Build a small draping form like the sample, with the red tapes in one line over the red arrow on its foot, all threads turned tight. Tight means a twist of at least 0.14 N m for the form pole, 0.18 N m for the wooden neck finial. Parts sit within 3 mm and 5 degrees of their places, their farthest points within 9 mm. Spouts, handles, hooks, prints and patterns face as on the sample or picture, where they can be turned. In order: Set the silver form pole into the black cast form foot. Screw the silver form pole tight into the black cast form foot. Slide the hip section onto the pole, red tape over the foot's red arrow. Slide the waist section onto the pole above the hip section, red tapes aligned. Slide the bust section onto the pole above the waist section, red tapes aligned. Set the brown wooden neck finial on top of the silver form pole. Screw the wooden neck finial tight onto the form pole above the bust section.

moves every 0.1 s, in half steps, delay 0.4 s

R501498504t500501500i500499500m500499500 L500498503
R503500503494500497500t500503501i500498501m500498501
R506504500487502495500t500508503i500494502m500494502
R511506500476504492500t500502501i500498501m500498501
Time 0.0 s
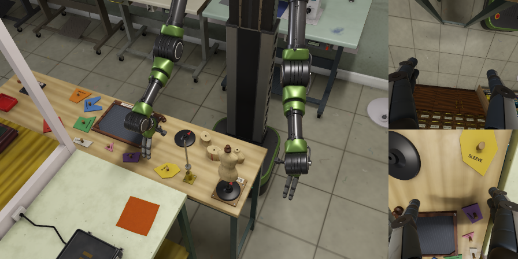C551 R427812488500600500460500408126t500425646i512574647m488574647e452725547 L572812434500600500540500592126t500575645i512426647m488426647e573727500

R517504504465504491500t500512504i500491503m500491503 L500496506
R522498507457504488500t500499498i500499499m500499499
R528492513455504487500t500500498i500499498m500499498
R533490516458504484500
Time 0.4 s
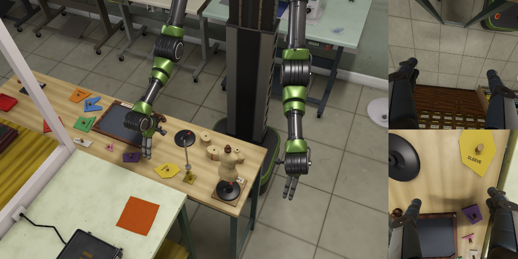C551 R428813488502600495459496409122t500430647i512570648m488570648e453728550 L572812434500600500540500592126t500575645i512426647m488426647e573727499

R537488517463502483500t500501498i500499498m500499498
R539488519465502480500t500503499i500496499m500496499
R540488517470500479500t500504500i500495500m500495500
R542490519473500476500t500505500i500495500m500495500
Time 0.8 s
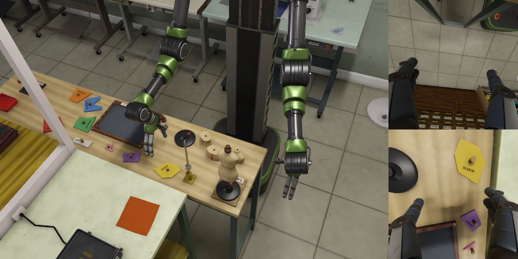C551 R432812488509596472456478413119t500431646i512567647m488567647e457740565 L572812434500600500540500592126t500575645i512426647m488426647e573727500

R542492519476500476500t500505500i500494500m500494500
R543496517477500475500t500505500
R545498516478500476500t500504500i500495500m500495500
R547500516480500475500t500505500i500494500m500494500
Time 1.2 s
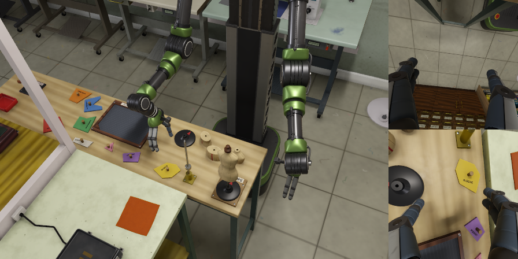C551 R438810490519588456453469418110t500435646i512563646m488563646e461746576 L572812434500600500540500592126t500575645i512426647m488426647e573727499

R547502516481502474500t500505500i500494500m500494500
R549504515483502472500t500505500i500494500m500494500
R548506513484502471500t500505500i500495500m500495500
R549508512486502470500t500505500i500495500m500495500
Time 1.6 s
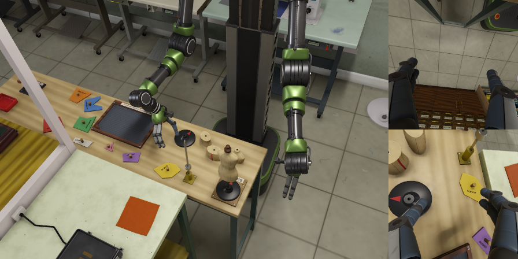C551 R446810493530578445448466422099t500441646i512557646m488557646e464748583 L572812434500600500540500592126t500575645i512426647m488426647e573727499

R549508512487502468500t500505500i500495500m500495500
R549510512489502470500t500505500i500495500m500495500
R546508512489502470500t500505500i500495500m500495500
R546510512489504470500t500505500i500495500m500495500
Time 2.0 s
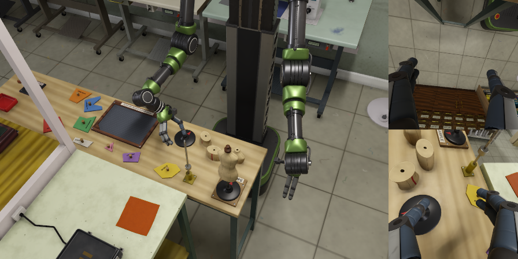C551 R454810494541567439442467425086t500447646i512550646m488550646e466750588 L572812434500600500540500592126t500575645i512426647m488426647e573727499

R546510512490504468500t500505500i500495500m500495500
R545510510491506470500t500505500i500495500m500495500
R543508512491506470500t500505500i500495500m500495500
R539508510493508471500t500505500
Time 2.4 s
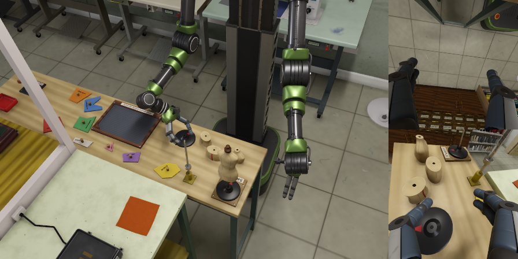C551 R462812496551555434436474428075t500453646i512545646m488545646e467750590 L572812434500600500540500592126t500575645i512426647m488426647e573727499

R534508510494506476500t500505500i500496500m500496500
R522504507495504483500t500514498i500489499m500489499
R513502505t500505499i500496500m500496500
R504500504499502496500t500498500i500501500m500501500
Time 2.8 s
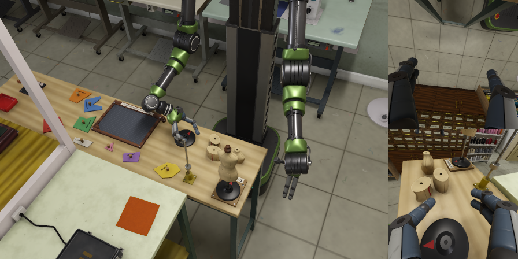C551 R469813497557543430429482431064t500458646i512540646m488540646e468750591 L572812434500600500540500592126t500575645i512426647m488426647e573727499

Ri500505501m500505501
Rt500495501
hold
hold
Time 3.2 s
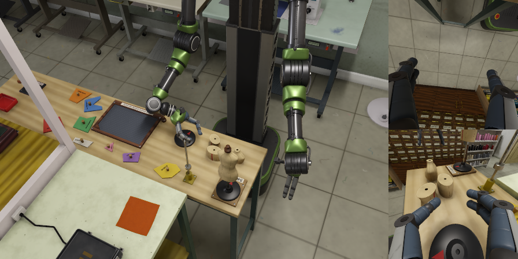C551 R472814498558538428427486433051t500466645i512534646m488534646e468751591 L572812434500600500540500592126t500575645i512426647m488426647e573727499

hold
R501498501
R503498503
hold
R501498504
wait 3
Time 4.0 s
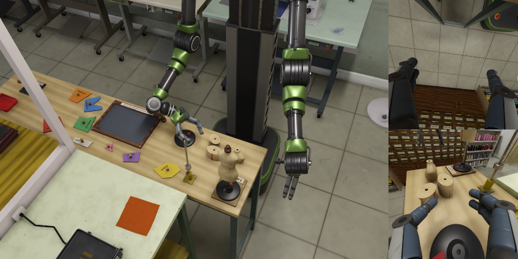C551 R472814498558538428427486434060t500461646i512538647m488538647e468751592 L572812434500600500540500592126t500575645i512426647m488426647e573727499

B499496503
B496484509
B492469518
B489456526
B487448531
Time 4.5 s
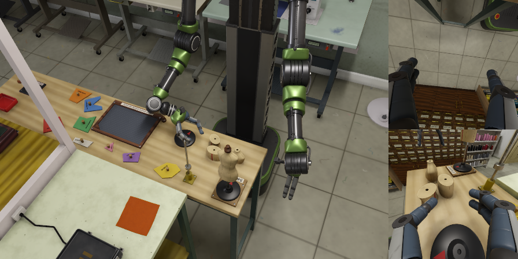C551 R472814498558538428427486433060t500461646i512538647m488538647e468751592 L572812434500600500540500592126t500575645i512426647m488426647e573727500

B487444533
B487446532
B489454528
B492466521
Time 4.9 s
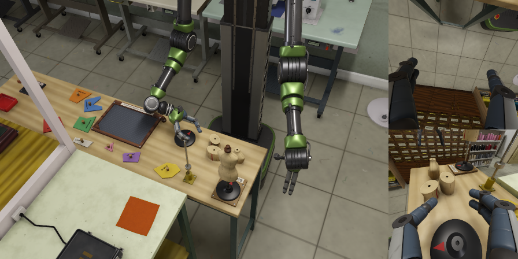C551 R468814503562538432431486429060t500461646i512538647m488538647e455751598 L571812445500600501534500594126t500575645i512426647m488426647e566727514

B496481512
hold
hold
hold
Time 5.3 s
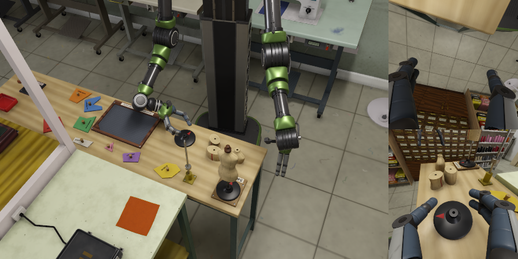C551 R457814512569537437437486423060t500461646i512538647m488538647e439751603 L565811463501600500525500597126t500575645i512426647m488426647e557726528

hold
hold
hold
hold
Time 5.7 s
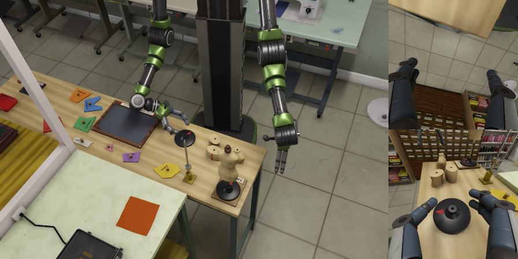C551 R457814511569538438439486422060t500461646i512538647m488538647e438751603 L566812464500600500524500597126t500575645i512426647m488426647e557726529

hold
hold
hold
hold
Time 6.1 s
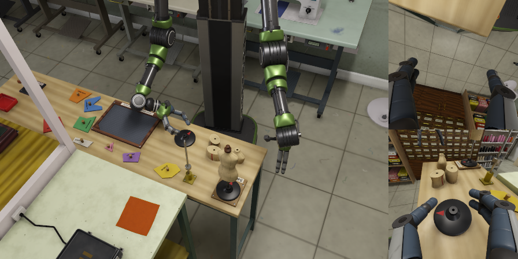C551 R457814512569537438438486422060t500461646i512538647m488538647e438751603 L566811465500600500524500597126t500575645i512426647m488426647e556727529

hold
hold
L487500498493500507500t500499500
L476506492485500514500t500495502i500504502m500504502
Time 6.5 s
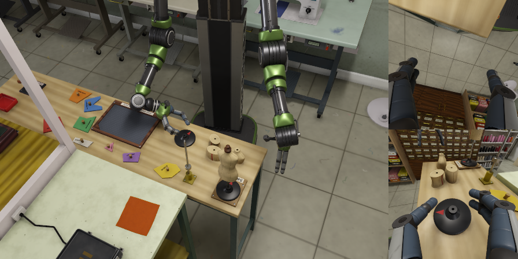C551 R457814511569538438438486422060t500461646i512538647m488538647e438751603 L566812464500600500524500597126t500575645i512426647m488426647e556727529

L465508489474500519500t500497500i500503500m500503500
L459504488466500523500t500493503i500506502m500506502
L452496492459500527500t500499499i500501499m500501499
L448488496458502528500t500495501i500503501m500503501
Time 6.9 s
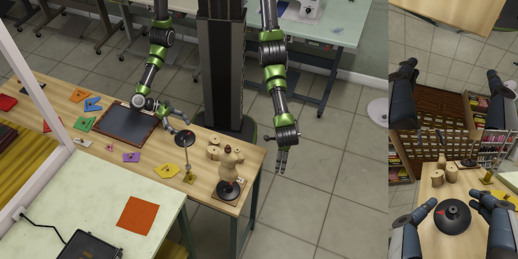C551 R457814512569538438438486422060t500461646i512538647m488538647e438751603 L565812464498600499524502597126t500575646i512426647m488426647e556728530

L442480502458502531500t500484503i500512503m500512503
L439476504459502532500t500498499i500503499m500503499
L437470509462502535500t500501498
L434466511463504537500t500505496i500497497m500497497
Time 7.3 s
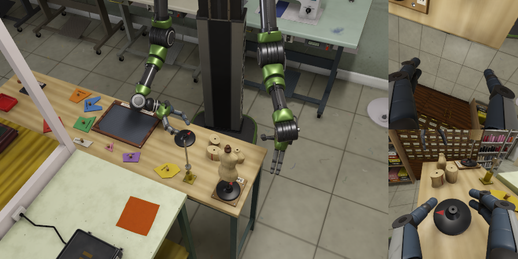C551 R457814511569538438438486422060t500461646i512538647m488538647e438751603 L558813461486597480523523595122t500569647i512431648m488431648e556737542

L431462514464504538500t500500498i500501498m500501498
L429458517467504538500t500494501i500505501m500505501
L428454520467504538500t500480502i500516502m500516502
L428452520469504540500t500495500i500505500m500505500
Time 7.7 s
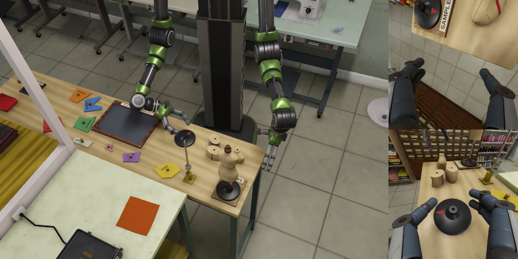C551 R457814512569538438438486422060t500461646i512538647m488538647e438751603 L548809461469586460517547587112t500565647i512436647m488436647e555745556

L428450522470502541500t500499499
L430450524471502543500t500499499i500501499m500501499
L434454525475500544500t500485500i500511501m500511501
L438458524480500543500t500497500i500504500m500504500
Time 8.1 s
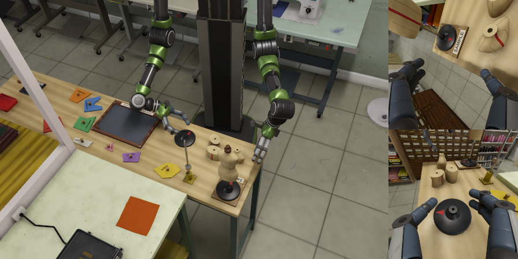C551 R457814512569538438438486422060t500461646i512538647m488538647e438751603 L536802463452569446508565576094t500555647i512443648m488443648e554749567

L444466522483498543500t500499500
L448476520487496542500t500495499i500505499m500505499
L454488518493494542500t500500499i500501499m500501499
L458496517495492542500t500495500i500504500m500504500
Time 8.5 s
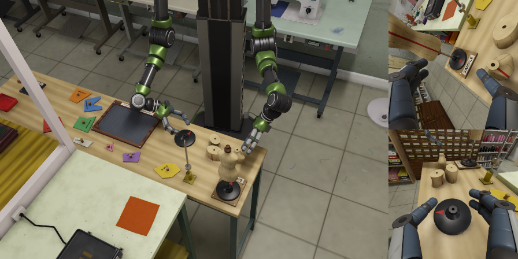C551 R457814512569538438438486422060t500461646i512538647m488538647e438751603 L524794466438547437492576565083t500548646i512449648m488449648e553751577

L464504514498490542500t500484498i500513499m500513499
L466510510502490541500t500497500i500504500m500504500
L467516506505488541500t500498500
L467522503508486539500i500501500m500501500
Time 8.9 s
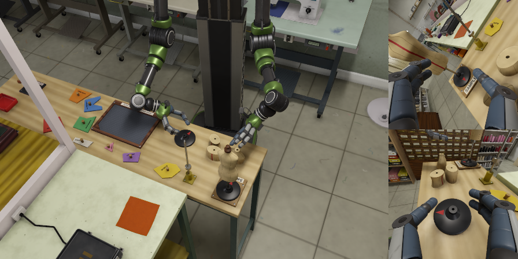C551 R457814512569538438438486422060t500461646i512538647m488538647e438751603 L515790469431528433472576559078t500547646i512452647m488452647e553752582

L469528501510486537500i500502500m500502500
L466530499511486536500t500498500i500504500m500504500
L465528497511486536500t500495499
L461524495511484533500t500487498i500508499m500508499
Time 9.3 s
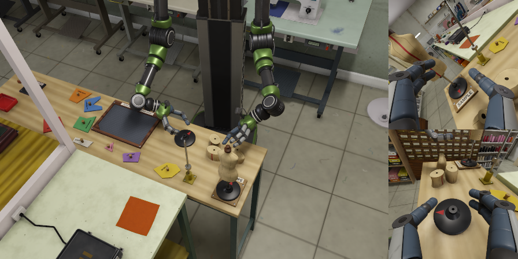C551 R457814512569538438438486422060t500461646i512538647m488538647e438751603 L510791470431512429452566558067t500541646i512457647m488457647e553752583

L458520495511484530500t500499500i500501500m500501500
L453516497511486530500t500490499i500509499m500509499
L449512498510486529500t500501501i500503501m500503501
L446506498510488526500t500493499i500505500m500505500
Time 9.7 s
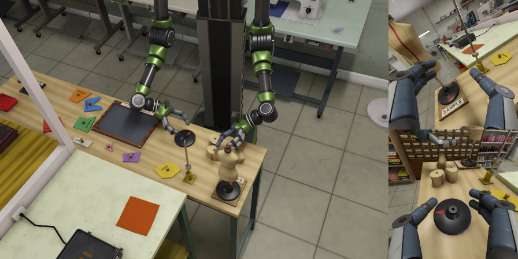C551 R457814512569538438438486422060t500461646i512538647m488538647e438751603 L504796469435503424436551557061t500538645i512460647m488460647e552752581

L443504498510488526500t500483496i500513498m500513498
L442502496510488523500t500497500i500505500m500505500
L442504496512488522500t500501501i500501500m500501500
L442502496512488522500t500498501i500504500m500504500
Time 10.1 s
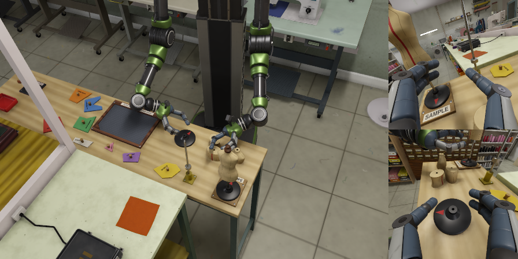C551 R457814512569538438438486422060t500461646i512538647m488538647e438751603 L496798468442497419423536553048t500531645i512467646m488467646e550751579

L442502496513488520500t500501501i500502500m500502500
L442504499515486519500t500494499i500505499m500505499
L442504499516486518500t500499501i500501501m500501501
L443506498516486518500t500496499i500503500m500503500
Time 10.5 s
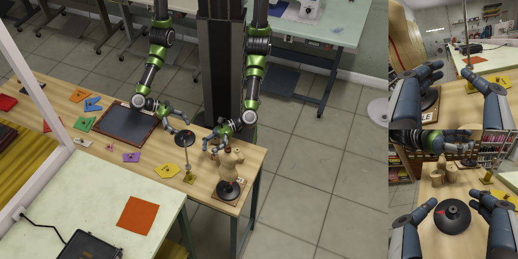C551 R457814512569538438438486422060t500461646i512538647m488538647e438751603 L487799466448495415416522549037t500526645i512473646m488473646e548751576

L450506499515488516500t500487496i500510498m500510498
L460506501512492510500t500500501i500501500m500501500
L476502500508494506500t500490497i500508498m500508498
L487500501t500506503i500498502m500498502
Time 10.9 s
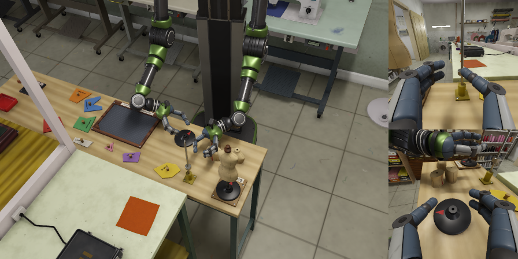C551 R457814512569538438438486422060t500461646i512538647m488538647e438751603 L478800465456497410411509544029t500522645i512476646m488476646e544750573

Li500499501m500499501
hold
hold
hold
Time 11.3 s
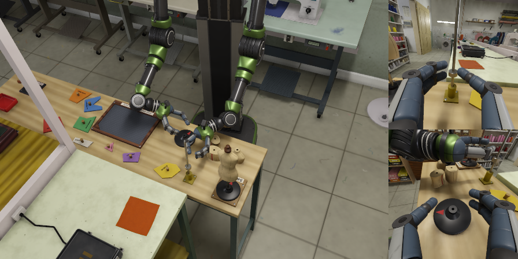C551 R457814512569537438438486422060t500461646i512538647m488538647e438751603 L472801465460500408408501540016t500515643i512482645m488482645e541749572

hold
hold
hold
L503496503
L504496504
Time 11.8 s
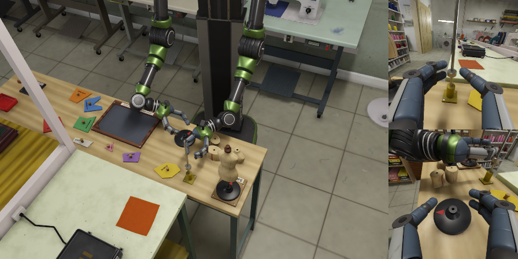C551 R457814512569537438438486422060t500461646i512538647m488538647e438751603 L471801465461500408408500539023t500521646i512480646m488480646e541749571

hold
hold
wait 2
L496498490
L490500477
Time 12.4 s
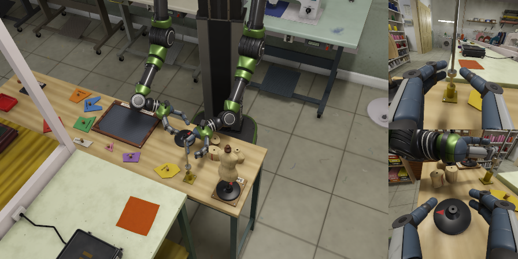C551 R457814512569537438438486422060t500461646i512538647m488538647e438751603 L472800465461500408408500539023t500521646i512480646m488480646e541749572

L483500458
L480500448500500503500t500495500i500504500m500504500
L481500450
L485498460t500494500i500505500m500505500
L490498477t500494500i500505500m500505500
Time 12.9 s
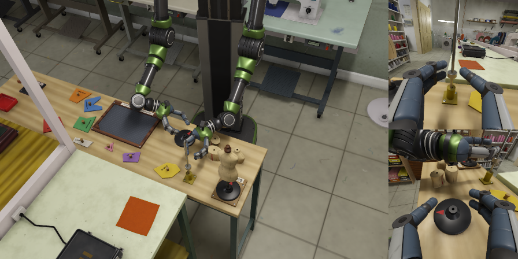C551 R457814512569537438438486422060t500461646i512538647m488538647e438751603 L470801462460500408408500540023t500521646i512480646m488480646e539748568

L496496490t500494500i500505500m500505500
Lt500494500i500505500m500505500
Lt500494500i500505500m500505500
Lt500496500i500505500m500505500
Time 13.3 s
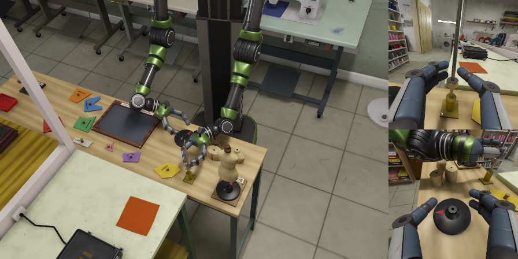C551 R457814511569538438438486422060t500461646i512538647m488538647e438751603 L468801454461499408408499539013t500515646i512485646m488485646e534743557

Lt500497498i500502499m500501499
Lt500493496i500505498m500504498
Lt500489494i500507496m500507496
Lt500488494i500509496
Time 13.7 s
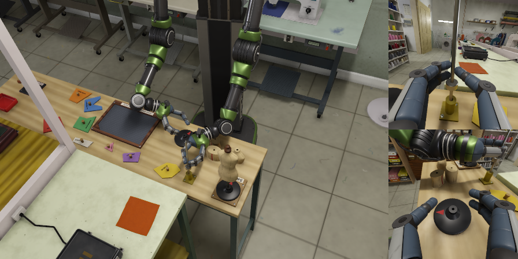C551 R457814512569537438438486422060t500461646i512538647m488538647e438751603 L467801454461500408408499539005t500510647i512488647m488489647e534743556

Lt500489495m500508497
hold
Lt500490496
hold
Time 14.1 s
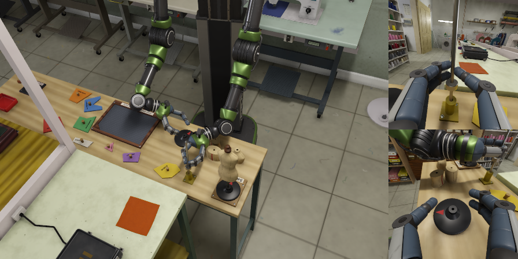C551 R457814511569537438438486422060t500461646i512538647m488538647e438751603 L467801454461500408408499539003t500509645i512489646m488489646e534743556

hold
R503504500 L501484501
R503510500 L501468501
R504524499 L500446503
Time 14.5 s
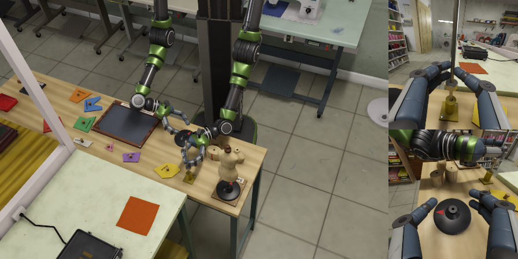C551 R457814512569537438438486422060t500461646i512538647m488538647e438751603 L467801454461500408408499539003t500509645i512489646m488489646e534743556

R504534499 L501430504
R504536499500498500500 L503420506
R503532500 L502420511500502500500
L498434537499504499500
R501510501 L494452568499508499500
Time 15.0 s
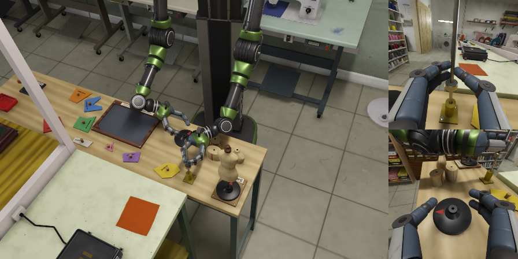C551 R457816511569537438438486422060t500461646i512538647m488538647e437750601 L467796454460500408408499540003t500509645i512489646m488489646e537746563

L490472601499510499500
L488486623499512499500
L487494634499514499500
L487498640499516499500
